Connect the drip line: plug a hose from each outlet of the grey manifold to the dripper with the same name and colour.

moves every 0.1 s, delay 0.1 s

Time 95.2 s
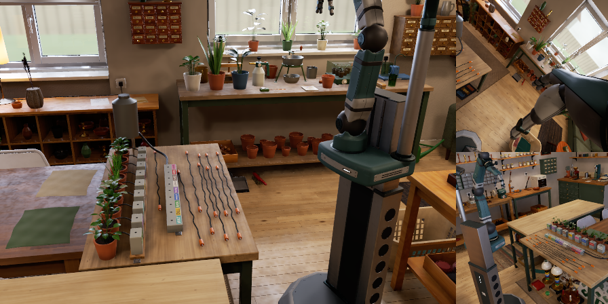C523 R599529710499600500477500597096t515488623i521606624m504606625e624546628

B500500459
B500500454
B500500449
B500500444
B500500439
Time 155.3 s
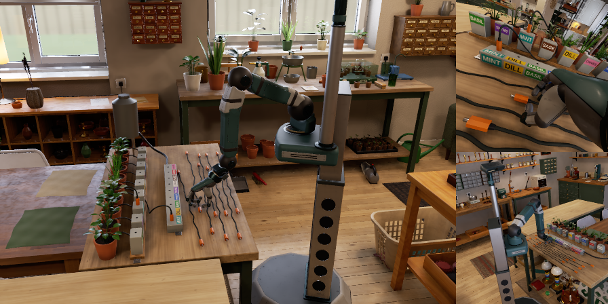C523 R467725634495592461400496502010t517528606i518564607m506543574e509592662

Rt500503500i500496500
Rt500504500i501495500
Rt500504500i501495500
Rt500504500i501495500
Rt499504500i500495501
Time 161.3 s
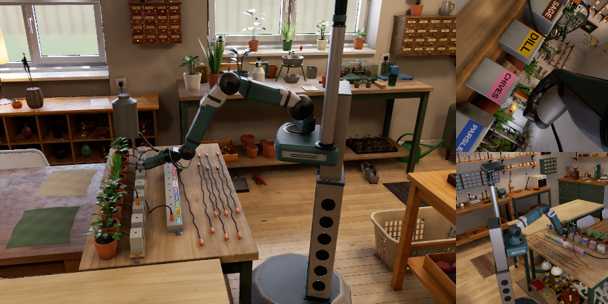C523 R395692678416524549449497414000t518537606i519552608m507545563e498601684

hold
R500506501
R501509502t502515492i503486491
R501511503t502514492i503487492
R501513502i503488492
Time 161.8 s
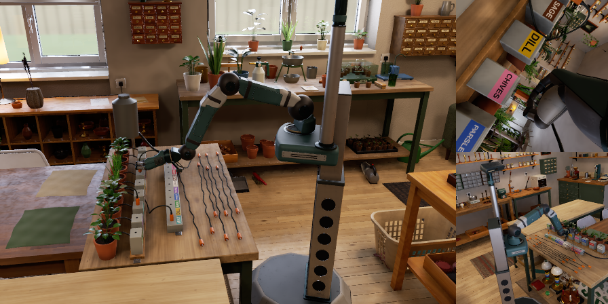C523 R395693678416523549449497414000t518537606i519552608m507545563e498602684

R501514502t502513493
R501515501i503488492
Rt502512494i503488493
hold
hold
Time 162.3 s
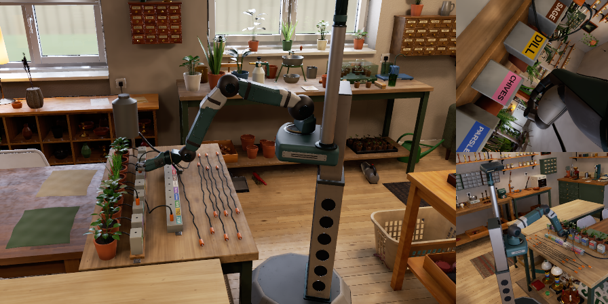C523 R395694679416523549449497414000t517537606i519553608m507545563e497604684

R501503501t502511494i502489493
R501496500t502508496i502493496m500500502
R505494497t501501498i500502498m500499507
R511493494500499501500t500496500i498508499m500500508
R516490491500498501500t500495501i497508499
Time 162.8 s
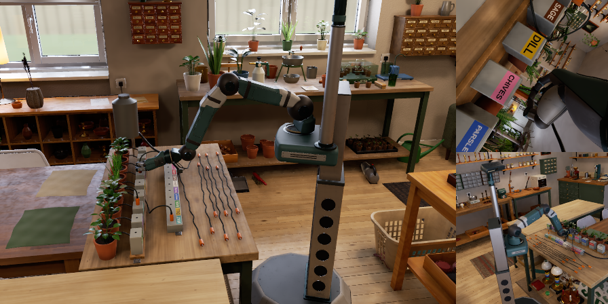C523 R396693678416524549449497414000t518537606i521554609m507544565e498601684

R518487490500498500500t500495501m499500506
R512478495498500498500t500498500m499500502
R507469503494502495500m500500502
R508468516488506490500m500499501
R513474526483509487500m500499501
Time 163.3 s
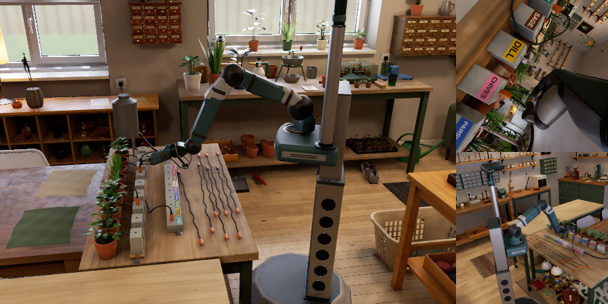C523 R403682676417531547449494414006t518532606i518562608m506544573e506585685

R517482534480513486500i500499500
R519489538479515485500m500500501
R520493542479516486500
R521494544480518487500
R523495548481519487500
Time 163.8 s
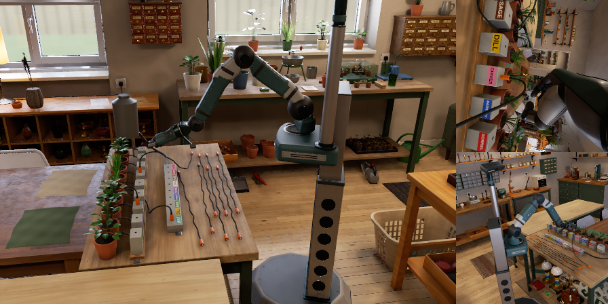C523 R412676692439563547429483431005t518532606i518561608m506543574e514573692

R525496552482521488500
R528497556483522490500
R529499558484523491500
R529500559484523492500
R529503559485523493500
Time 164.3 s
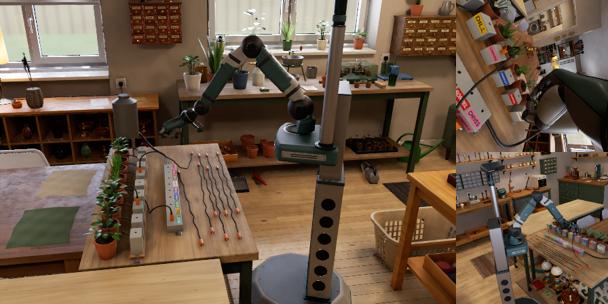C523 R428675722473589537405482473005t518532606i518561608m506543574e525564705

R530509559487522495500
R529516557490521496500
R527527552491519497500
R522537545492517497500
R516546532493513497500
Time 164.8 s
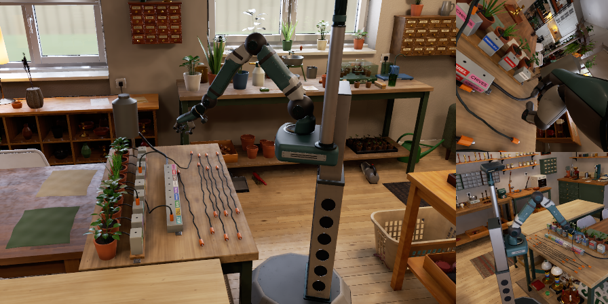C523 R442682746491597524401488511005t518532606i518561608m506543574e527565715

R510549520493510498500
R505546511494508498500
R502541506494507499500
R501534503495505499500
R501528502497504499500
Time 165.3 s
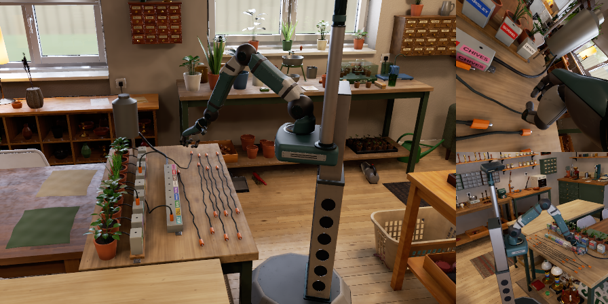C523 R447706756499599512405495531005t518532606i518561608m506543574e516579725

R501521501498503499500
R501516501498502500500
hold
R500502500
R500500500500500500500
